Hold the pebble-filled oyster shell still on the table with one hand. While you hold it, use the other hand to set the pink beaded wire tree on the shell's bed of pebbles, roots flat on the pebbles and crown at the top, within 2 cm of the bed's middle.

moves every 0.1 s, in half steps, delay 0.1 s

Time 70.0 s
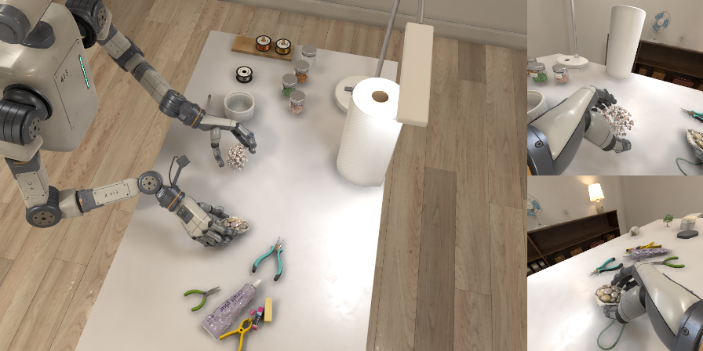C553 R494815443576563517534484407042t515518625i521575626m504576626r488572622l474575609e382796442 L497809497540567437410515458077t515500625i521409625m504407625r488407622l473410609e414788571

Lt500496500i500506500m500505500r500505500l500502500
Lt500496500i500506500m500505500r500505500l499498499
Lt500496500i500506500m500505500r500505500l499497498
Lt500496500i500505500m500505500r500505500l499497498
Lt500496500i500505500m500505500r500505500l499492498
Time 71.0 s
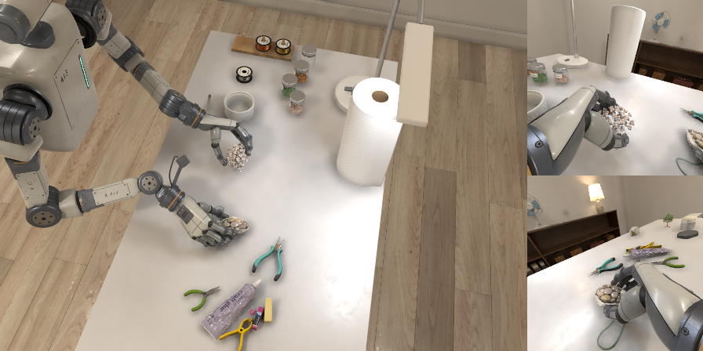C553 R494815443576563517534484407042t515518625i521575626m504576626r488572622l474575609e382796442 L497809497541567437410515458054t515491625i521422626m504423625r488423622l472410609e414788571

Lt500499500i500502500m499500500r500505500
Lt500496500i500503500m500499500
Lr499500500
Lr500501500
Lm500501500
L502494500
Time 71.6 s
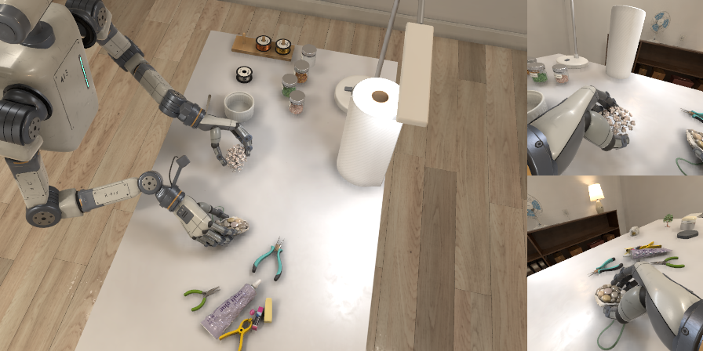C553 R494815443576562517534484407042t515518625i521575626m504576626r488572622l474575609e382796442 L497809497540567437410515458053t516492625i521424626m504423625r487426622l472410609e414788571

L502478500
L502462498
L501454494e521494501
L501450477e530498489
L502456454500504500500
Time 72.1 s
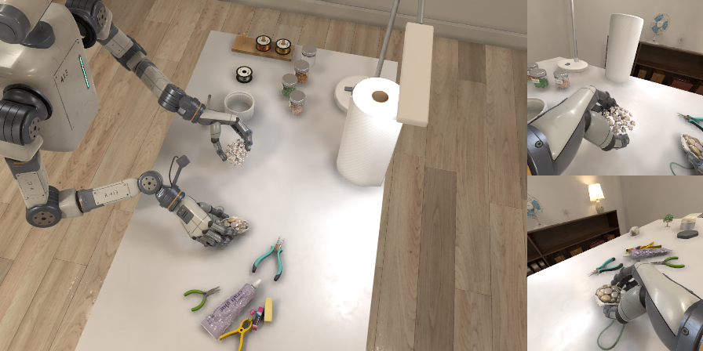C553 R494815443576563517534484407042t515518625i521575626m504576626r488572622l474574609e382796442 L497802496541567437410515458052t516492625i521424626m504424626r487426622l472410609e417787571

L503466440500514500500
L503484444500528500500
L504494437500536500500
L503498425500536498500
L503500413500536498500
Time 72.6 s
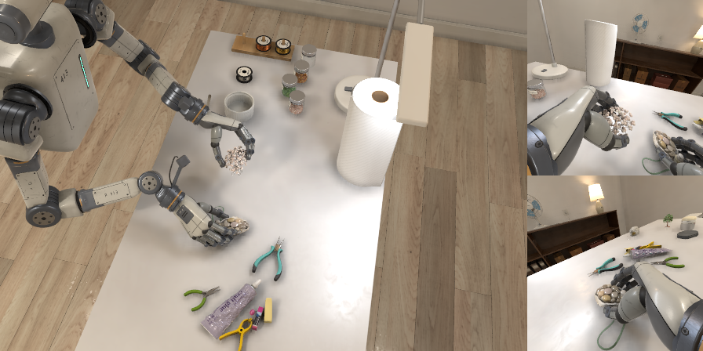C553 R494815443576563517534484407042t515518625i521575626m504576626r488572622l474574609e382796442 L498795481528567431404515475052t516492625i521424626m504424626r487426622l472410609e427786565

L504500409500538500500
L506500408500538500500e563476461
L506500408498536500500e562472457
L504500421498534500500
L502500448500530500500
